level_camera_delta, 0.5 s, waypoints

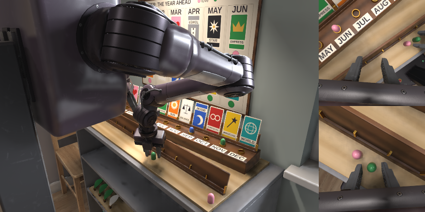R -38 509 800, 9 94 33, 97 0 -26, 38. L -119 374 974, 34 94 0, 0 0 -100, 38. Base. Camera 1428, -1 36 93, 100 2 0

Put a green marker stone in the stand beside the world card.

R498500501500500500465 L500500500 B500500500
